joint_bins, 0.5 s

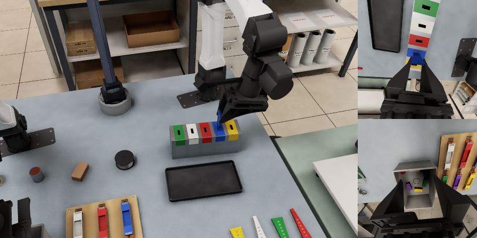R joints 0 27 72 83 88 1, 399 -294 119, -4 4 -100, 2 100 4, 75. L joints -1 -7 112 78 80 76, 277 233 126, -6 -17 -98, -97 23 2, 26. Camera 804 -86 728, -66 25 -71, 36 93 0

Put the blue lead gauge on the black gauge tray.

128 128 128 128 128 128 255 127 122 131 125 131 127 54
